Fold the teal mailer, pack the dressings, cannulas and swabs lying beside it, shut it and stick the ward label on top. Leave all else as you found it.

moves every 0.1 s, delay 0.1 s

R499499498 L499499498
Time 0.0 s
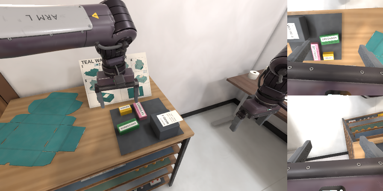C540 R599610326500600500403500477110e614517256 L479589336500600500403500477110e435513274 E486540

R499496498 L499497498
R499490499e500492503 L499491498e503493501
R499482499e500483504 L499483498e503484502
R499476498e499478503 L499476498e503479501
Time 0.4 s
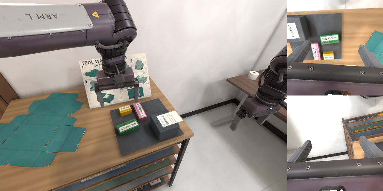C540 R598609326500600500403500477110e614518256 L479589336500600500403500477110e436514273 E486540

R499474497e499478502 L499474498e505479501
R499475498e499478502 L499475498e505479501
R500478499e499479503 L499478498e504480501
R500480499e499480504 L499480499e503482502
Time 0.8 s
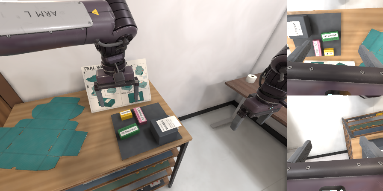C540 R598608326500600500403500477110e614518255 L479587336500600500403500476110e436514273 E486540

R499480498e500481503 L499481499e503482502
R499483498e501482504 L499484498e501483503
R499490498e501488505 L499491498e501489503
R499497498 L499498498
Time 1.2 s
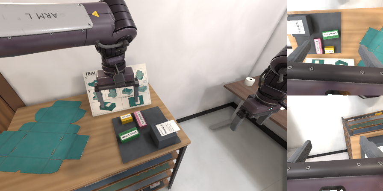C540 R599610326500600500403500477110e614518256 L479589336500600500403500477110e436514273 E486540

hold
hold
hold
hold
B500503501
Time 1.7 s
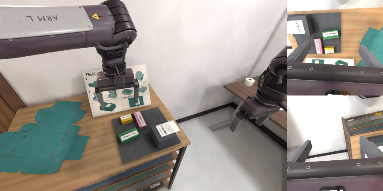C540 R598610326500600500403500477110e614517256 L479589336500600500403500477110e435513273 E486540

B502511502
B503522503
B504532505
B505541508
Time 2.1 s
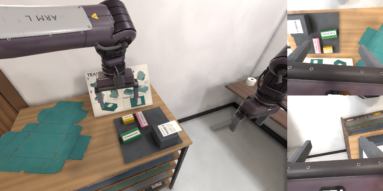C540 R597611326499600500403499477110e612517256 L478589336499600500403499477110e432513273 E486540

B507548509
B508554509
B508560510
B508563511
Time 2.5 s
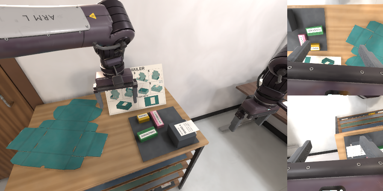C540 R598610326500600500403500476110e614517256 L478589336500600500403500477110e434513273 E486540

B508565512
B508565512
B508564511
B508561510
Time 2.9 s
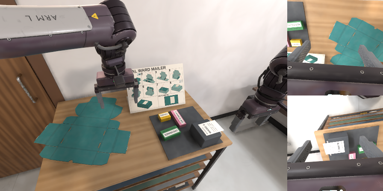C540 R598610326500600500403500477110e614517256 L478589336500600500403500477110e435513273 E486540

B508556510
B507551509
B506544508
B505535506
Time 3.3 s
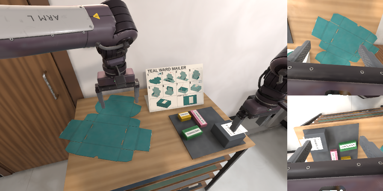C540 R599610326500600500403500477110e616518256 L479589336500600500403500477110e437513274 E486540

B503525505
B502516503
hold
hold
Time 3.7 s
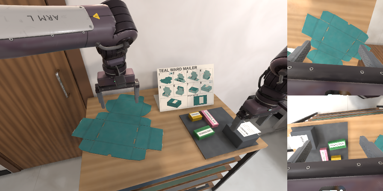C540 R599610326500600500403500477110e616518256 L479589336500600500403500477110e437513274 E486540

hold
hold
hold
hold
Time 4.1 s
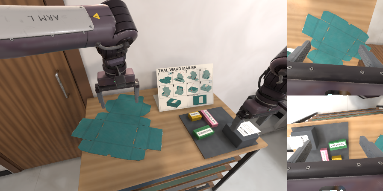C540 R598611326500600500403499477110e614518256 L479589336500600500403500477110e435513273 E486540

hold
hold
hold
hold
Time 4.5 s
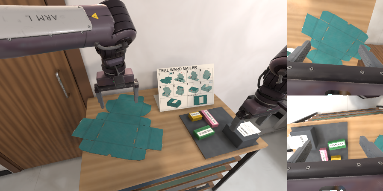C540 R599610326500600500403500477110e615517256 L479589336500600500403500477110e436513274 E486540

E502502
E516516
E538537
E554552
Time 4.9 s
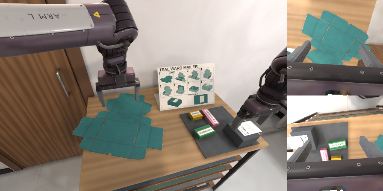C541 R600610325500600500402500478110e615517254 L480589337500600500402500478110e436513275 E487541

E550548
hold
hold
hold
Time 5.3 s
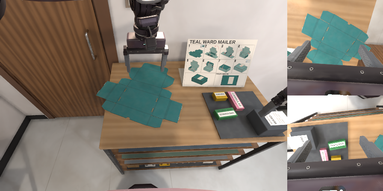C553 R618605304500600500400500498110e619512232 L504584340500600500400500498110e448508288 E499552

hold
hold
hold
hold
L490505503501516500466e499494496
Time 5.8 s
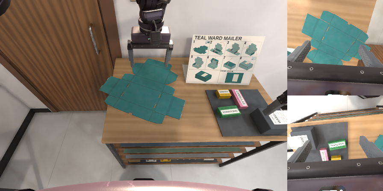C553 R620604302500600500400500500110e619512230 L505584340500600500400500500110e449508290 E500553

L481510508501533499500e493492494
L477511508501538499500e489498499
L477512509501538499500
L478512509501538499500
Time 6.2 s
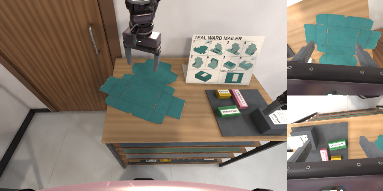C553 R620604302500600500400500500110e619512230 L499587343501600501408500539093e444505288 E500553

L479510509502538500500
L480508508502538500500
L480506508502538500500e490504503
L479505509502538500500e487509506
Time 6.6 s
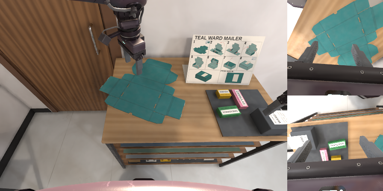C553 R620605302500600500400500500110e619512230 L489593348502600502451499587076e440505287 E500553

L477505509502538500500e487510506
L477506509503539500500e487511506
L479507509503538500500e487513507
L479511509503538501500e488515508
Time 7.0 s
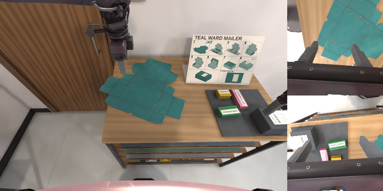C553 R620604302500600500400500500110e619512230 L480595353504600504509496600076e433508289 E500553

L479515509503538501500e489515508
L479518509503538501500e489516508
L479519509503538501500e489518508
L478522509503539501500e489519508
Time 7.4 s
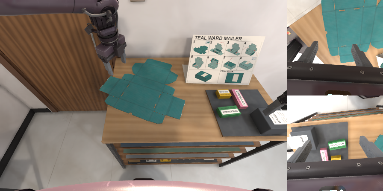C553 R620604302500600500400500500110e619512230 L471603358505600505562493578076e426515292 E500553

L478525509503539501500e490521508
L479533509504538501500e490526509
L479540509504538501500e490530509
L479545509504538502500e493531509
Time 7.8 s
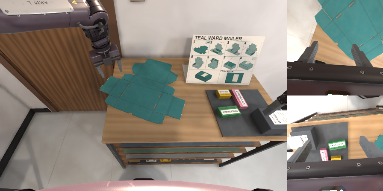C553 R620604302500600500400500500110e619512230 L462616363507600506595491529076e420524295 E500553

L479548509505538502500e495533509
L479549509504538501500e497534508
L480545508504535501500e500532507
L487527504503522501500e500522504
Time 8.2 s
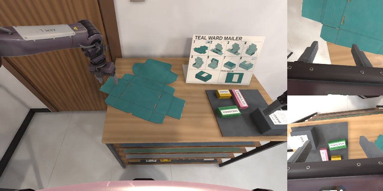C553 R620604302500600500400500500110e619512230 L453638367509599507596494472076e417538298 E500553

hold
L499499499501501500500
L500498498
hold
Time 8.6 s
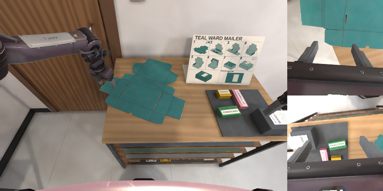C553 R620604302500600500400500500110e619512230 L451642368509599508591495459076e416543299 E500553

R499500499
R499502499501499501500
R499505498501498502500e505508500
R499508496502497503500e508513499
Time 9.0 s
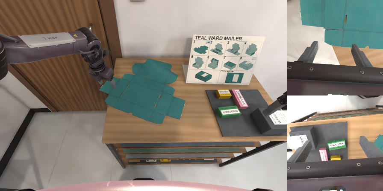C553 R620605302499600500400499499110e620512230 L451642368509599508591495459076e416543299 E500553

R499512497502496505500e510517497
R497516497503495506500e511521498
R494520498503493507500e512526497
R489523500504491508500e513531499
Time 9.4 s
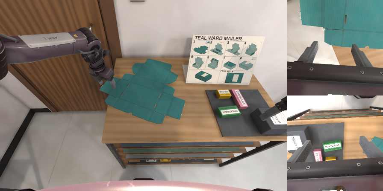C553 R619612302490599504401491492110e624520227 L451642368509599508591495460076e416543299 E500553

R484526502504489508500e513535501
R478529505505487509500e512539505
R472531507505485509500e511544509
R464531511506482509500e509546514
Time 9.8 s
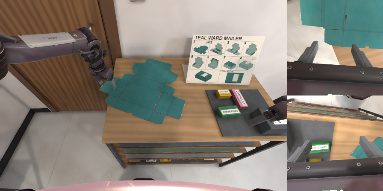C553 R612625304475597507406478473110e629534226 L451642368509599508591495460076e416543299 E500553

R456531514507479509500e506546520
R449529516508476508500
R443525517509473507500e499542531
R438521518510471506500e493540536
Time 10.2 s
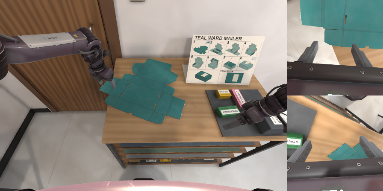C553 R595637310462592506422472445110e631553234 L451642368509599508591495460076e416543299 E500553

R432517521512468505500e488536546
R433514517511467503500e484527547
R435508516512466501500e480519550
R438505513513465499500e477512550
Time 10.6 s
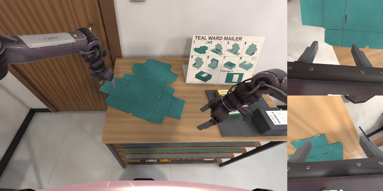C553 R563646319453588499465480408110e627567251 L451642368509599508591495460076e416543299 E500553

R442502511514465497500e474504549
R448500510514465495500e471498547
R455498509514466493500e468492546
R462497508514467492500e467487542
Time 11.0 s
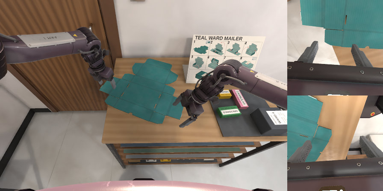C554 R539647325461592493519501402110e616569272 L452642368509599508591495460076e416543298 E500553

R470497508513469491500e467483537
R477496509513470490500e468479532
R483495509512472489500e469478527
R488495510511476489500e469480524
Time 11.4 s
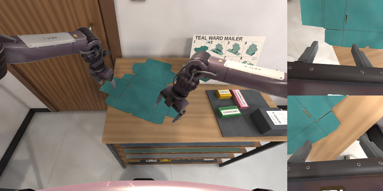C554 R526646329477597497564513424110e603562288 L452642368509599508591495460076e416543298 E500553

R492494510510479489500e472481519
R495494510509482490500e476483514
R497494509507485491500e479484511
R499495507505488493500e483486508
